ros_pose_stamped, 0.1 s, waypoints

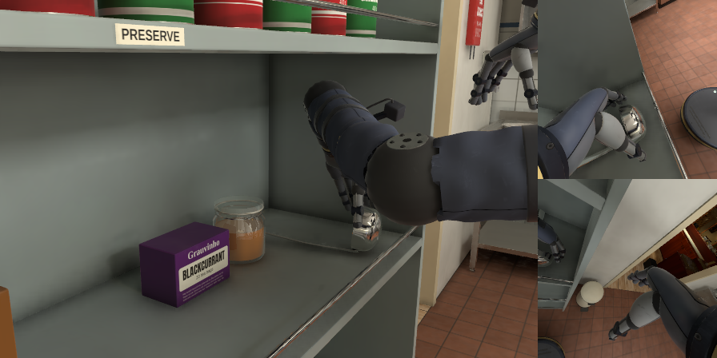R 387 -223 259, 0 0 -100, 91 -42 0, 96, tips 15 -12 123, 21 106 124, 4 106 125, -13 107 122, -28 104 102. L 557 -9 62, -23 14 -96, -16 97 18, 96, tips 15 12 123, 21 -106 124, 4 -107 125, -13 -107 121, -27 -101 104. Camera 241 792 339, 53 -82 -24, -84 -54 0
right_pose: {position: {x: 0.3869, y: -0.2226, z: 0.2593}, orientation: {x: -0.844, y: -0.537, z: 0.000, w: 0.001}}
right_gripper: {position: 0.0960}
right_thumb: {thumb_x: 0.0149, thumb_y: -0.0120, thumb_z: 0.1231}
right_index: {index_x: 0.0211, index_y: 0.1056, index_z: 0.1242}
right_middle: {middle_x: 0.0040, middle_y: 0.1063, middle_z: 0.1253}
right_ring: {ring_x: -0.0125, ring_y: 0.1067, ring_z: 0.1216}
right_little: {little_x: -0.0281, little_y: 0.1044, little_z: 0.1022}
left_pose: {position: {x: 0.5568, y: -0.0085, z: 0.0619}, orientation: {x: 0.088, y: -0.987, z: -0.080, w: 0.111}}
left_gripper: {position: 0.0960}
left_thumb: {thumb_x: 0.0148, thumb_y: 0.0124, thumb_z: 0.1229}
left_index: {index_x: 0.0211, index_y: -0.1060, index_z: 0.1241}
left_middle: {middle_x: 0.0041, middle_y: -0.1068, middle_z: 0.1253}
left_ring: {ring_x: -0.0126, ring_y: -0.1069, ring_z: 0.1215}
left_little: {little_x: -0.0275, little_y: -0.1011, little_z: 0.1040}

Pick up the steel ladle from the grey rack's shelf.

right_pose: {position: {x: 0.3869, y: -0.2227, z: 0.2588}, orientation: {x: -0.844, y: -0.537, z: 0.000, w: 0.001}}
left_pose: {position: {x: 0.5579, y: -0.0106, z: 0.0549}, orientation: {x: 0.087, y: -0.987, z: -0.075, w: 0.110}}
left_thumb: {thumb_x: 0.0148, thumb_y: 0.0126, thumb_z: 0.1233}
left_index: {index_x: 0.0210, index_y: -0.1062, index_z: 0.1240}
left_middle: {middle_x: 0.0041, middle_y: -0.1066, middle_z: 0.1254}
left_ring: {ring_x: -0.0125, ring_y: -0.1068, ring_z: 0.1213}
left_little: {little_x: -0.0277, little_y: -0.1041, little_z: 0.1021}
